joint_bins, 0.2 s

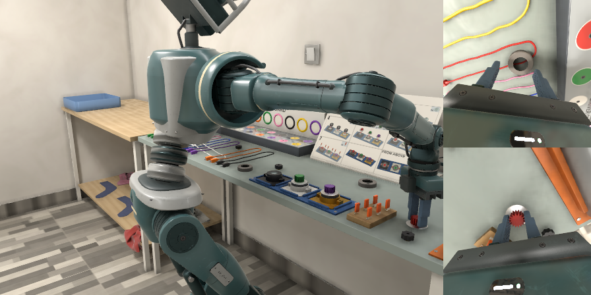R joints 97 72 -120 92 -89 66 -142, 432 -449 21, 1 0 -100, -32 -95 0, 29. L joints 80 79 -100 48 -78 75 -142, 354 704 41, -2 0 -100, 94 -33 -2, 69. Torso joints 369. Base. Camera -372 -1037 456, 41 87 -26, 90 -43 -3

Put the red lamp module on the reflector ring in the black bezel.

129 129 129 129 128 130 128 53 128 128 128 128 128 128 128 159 128 128 128 128
